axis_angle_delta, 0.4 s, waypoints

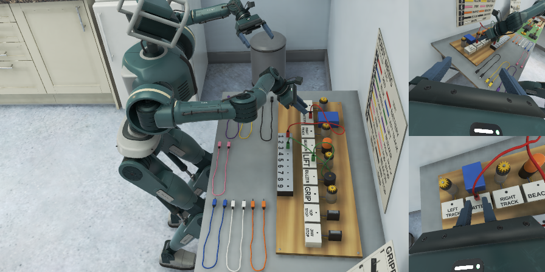R 572 70 92, 65 -1 -76, -2 -100 -1, 24. L 391 377 225, 53 -76 -39, -82 -57 1, 110. Base. Camera 474 -1379 1293, -16 72 -67, 99 12 -11

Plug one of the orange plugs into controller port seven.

right position: -5.1 -2.3 6.3; rotation: 0.56 0.59 -0.58 16.8; gripper: 2.7
left position: 0.0 0.0 0.0
